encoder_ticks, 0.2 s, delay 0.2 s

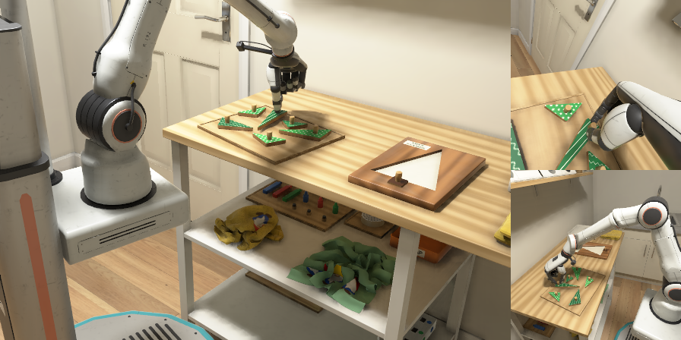R joints -7 22 102 32 34 -73, 676 168 52, 0 -1 -100, 76 65 0, 1, tips 21 48 176, 23 80 178, 9 61 102, -14 57 91, -30 56 81. Torso joints 430. Camera -398 -1090 639, 55 71 -44, 79 -61 1
1966,2299,3211,2408,2440,1218,1,21,48,176,23,80,178,9,61,102,-14,57,91,-30,56,81,430

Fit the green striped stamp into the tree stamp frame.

1965,2267,3186,2337,2492,1272,0,22,57,173,24,72,176,9,62,95,-14,58,84,-30,57,76,430
